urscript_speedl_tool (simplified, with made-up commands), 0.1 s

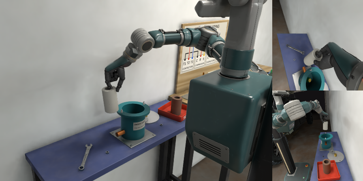R -78 355 890, 0 100 -1, -99 0 13, 0, tips 15 37 124, 17 59 125, 6 45 63, -10 42 56, -22 41 51. Camera 1407, 1 38 93, 100 -2 0

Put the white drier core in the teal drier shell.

speedl(in_tool([-0.162, -0.133, -0.081, -0.07, 0.03, 0.40]), a=5)
rq_move(255)
set_thumb([0.000, 0.000, 0.000])
set_index([0.000, 0.000, 0.000])
set_middle([0.000, 0.000, 0.000])
set_ring([0.000, 0.000, 0.000])
set_little([0.000, 0.000, 0.000])
